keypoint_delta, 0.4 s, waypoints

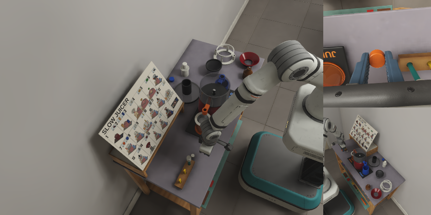R 94 1076 423, 0 100 0, -48 0 -88, 24. Camera 1177, -10 84 53, 99 12 0

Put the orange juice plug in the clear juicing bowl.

R498403612497499496503500507
